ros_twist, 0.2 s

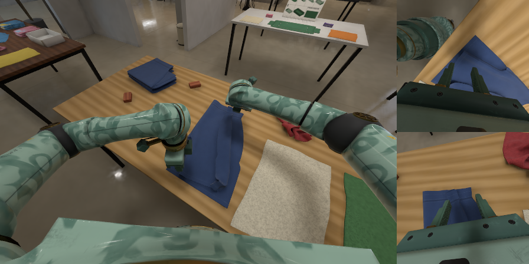R 649 -147 949, 58 -22 -78, -35 -94 0, 58. L 329 87 972, -1 0 -100, 100 8 -1, 40. Base. Camera 122 6 1420, 60 5 -80, 8 -100 0

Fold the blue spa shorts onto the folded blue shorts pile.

right_twist: {linear: {x: 0.065, y: 0.049, z: -0.031}, angular: {x: -0.05, y: -0.08, z: -0.02}}
right_gripper: {position: 0.058}
left_twist: {linear: {x: -0.063, y: -0.169, z: -0.041}, angular: {x: -0.03, y: 0.00, z: 0.19}}
left_gripper: {position: 0.040}
cmd_vel: {linear: {x: 0.000, y: 0.000}, angular: {z: 0.00}}
